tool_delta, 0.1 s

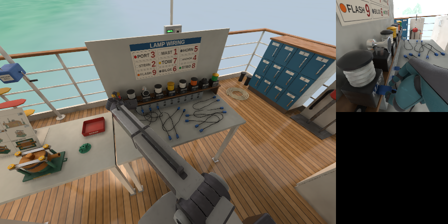R -283 676 769, -14 75 64, 97 -1 23, 0, tips 13 36 121, 16 65 123, 7 33 70, -8 29 65, -17 31 57. Base. Camera 836, 0 71 71, 100 0 0

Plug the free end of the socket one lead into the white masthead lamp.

R486505463503500497502t501495499i499504500m500500502r500500501l500500502 B500500500
